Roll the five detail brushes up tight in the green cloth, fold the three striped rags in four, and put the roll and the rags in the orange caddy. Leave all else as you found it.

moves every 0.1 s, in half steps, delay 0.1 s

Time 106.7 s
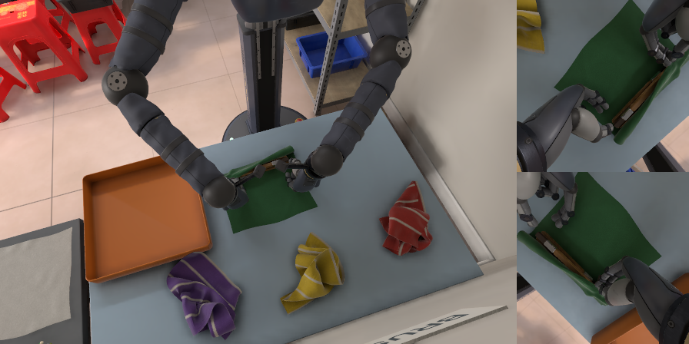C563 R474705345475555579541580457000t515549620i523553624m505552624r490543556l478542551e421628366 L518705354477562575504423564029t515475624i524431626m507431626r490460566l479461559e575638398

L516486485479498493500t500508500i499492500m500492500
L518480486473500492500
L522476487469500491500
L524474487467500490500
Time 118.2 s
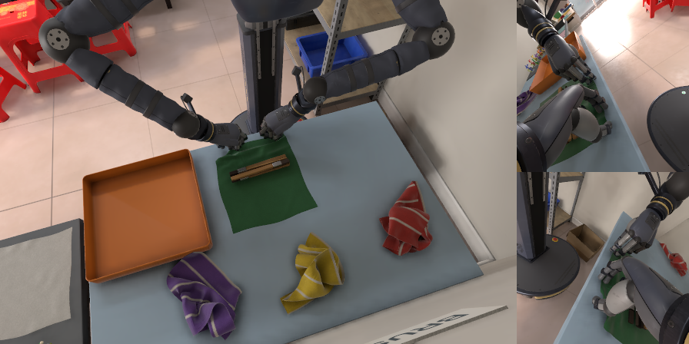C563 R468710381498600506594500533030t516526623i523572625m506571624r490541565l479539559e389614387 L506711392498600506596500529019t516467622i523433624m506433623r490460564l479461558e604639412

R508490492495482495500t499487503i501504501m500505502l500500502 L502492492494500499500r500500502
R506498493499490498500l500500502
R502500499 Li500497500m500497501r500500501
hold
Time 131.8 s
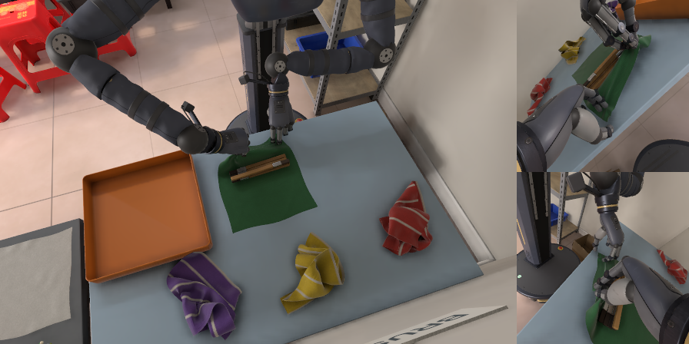C563 R475698369495598517591497542000t515539625i524549625m507550627r490543556l478542551e395614380 L505712391500600498491502600036t515478624i524428625m506428625r490460566l478461560e583666433

L500504500t500496500i500504500m500505500
L500504498i500504500m500505500
L503504497t501496500i500504500m500505500
L503504495t501496500i500504500m500505500
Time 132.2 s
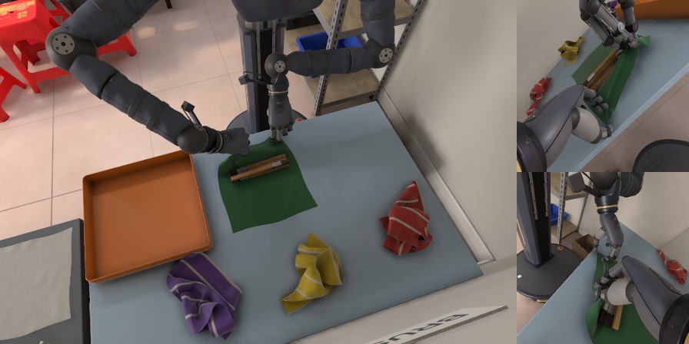C563 R475698369495598517591497542000t515539625i524549625m507550627r490543556l478542551e395614380 L505712391499600498491502600030t514477624i524432625m506433625r490460566l478461560e583666433

L503502495t500496500i500504500m500505500
Lt500495500i500504500m500505500
L501504496t500495500i500504500m500505500
L501504496t500495500i500504500m500505500
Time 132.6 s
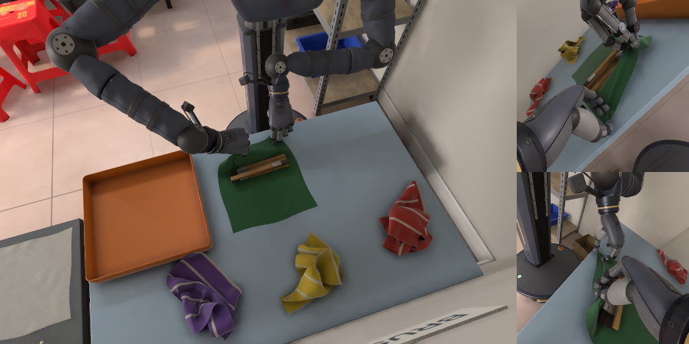C563 R475698369495598517591497542000t515539625i524549625m507550627r490543556l478542551e395614380 L505712390499600498491502600022t515475624i524437625m506439625r490460566l478461560e583666433

Lt500494500i500504500m500505500
L503506497t500494500i500504500m500505500
L503506495t500493500i500504500m500505500
Lt501493500i500505500m500505500
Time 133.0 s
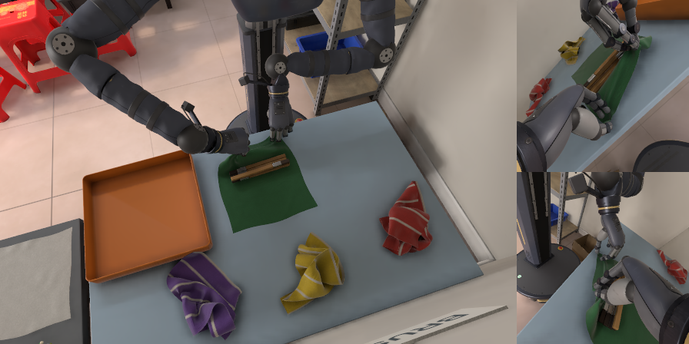C563 R475698369495598517591497542000t515539625i524549625m507550627r490543556l478542551e395614380 L505712389499600498491502600014t514472625i524441625m506445625r490460566l478461560e583666432

L503506497t500492499i500505500m500505500
L503506497t500491499i500505500m500506500
L501506494t500491499i500505500m500505500
Li500505500
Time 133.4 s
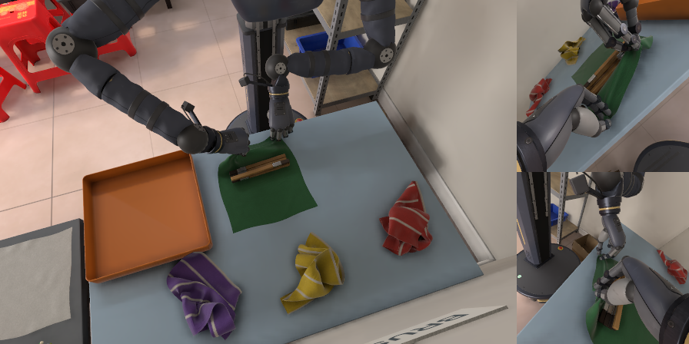C563 R475698369495598517591497542000t515539625i524549625m507550627r490543556l478542551e395614380 L505712389499600498491502600000t515465625i524447625m506451626r490460566l478461560e583666432

L503506497t501493499i500505499
Lt501491499i500504499
L503506497t500492499
Lt501491497i499502499m500504498
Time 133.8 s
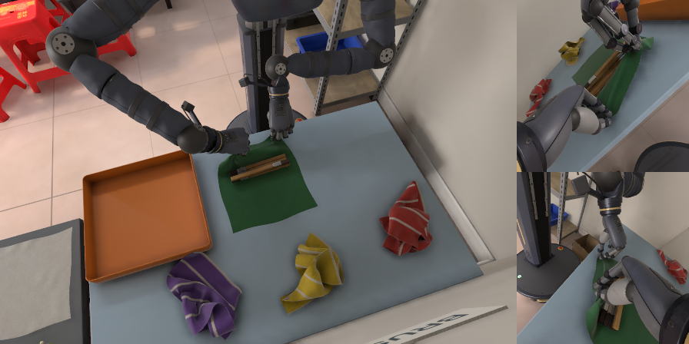C563 R475698369495598517591497542000t515539625i524549625m507550627r490543556l478542551e395614380 L505712388499600498491502600000t515463626i524452625m507452626r490460566l478461560e583666432

Lt501486495i498505498m499506497r500500497l501500498
Lt501484494i498506498m499507496
L500506498t501484495r500500497l501500497
Lr500500497l501500497
